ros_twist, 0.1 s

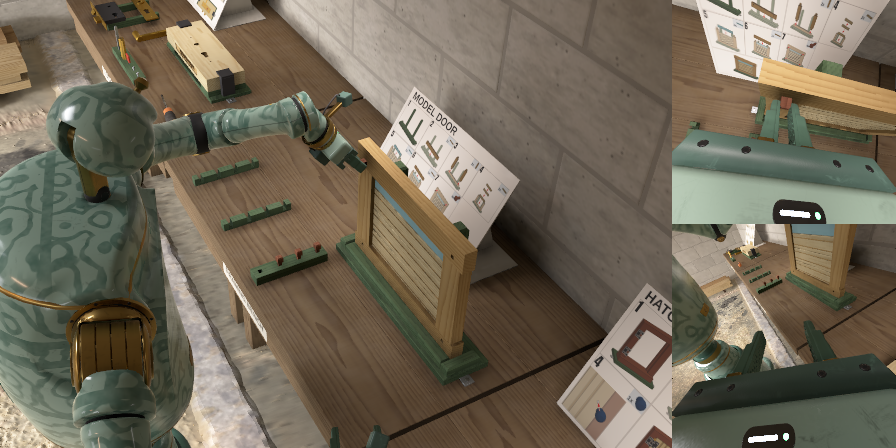R 387 -295 245, 15 93 -34, 99 -16 -1, 54. L 543 332 288, 62 16 -77, 26 -97 0, 13. Base. Camera 187 -1024 1323, 17 74 -65, 98 -22 0

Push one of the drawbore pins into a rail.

right_twist: {linear: {x: 0.000, y: 0.000, z: 0.000}, angular: {x: 0.00, y: 0.00, z: 0.00}}
right_gripper: {position: 0.054}
left_twist: {linear: {x: 0.000, y: 0.000, z: 0.000}, angular: {x: 0.00, y: 0.00, z: 0.00}}
left_gripper: {position: 0.000}
cmd_vel: {linear: {x: 0.000, y: 0.000}, angular: {z: 0.00}}
